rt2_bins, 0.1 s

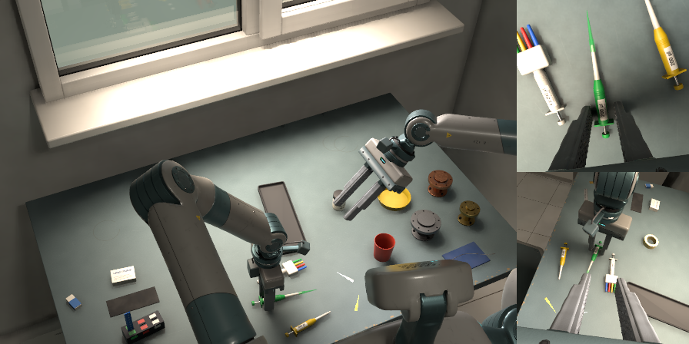R 546 -115 1000, -4 64 -76, 99 15 7, 36. L 512 85 766, 0 0 -100, -100 6 0, 32. Camera -414 412 2231, 66 -22 -72, -31 -95 0

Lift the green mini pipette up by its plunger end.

0 128 128 128 128 128 128 183 128 128 128 128 128 128 191
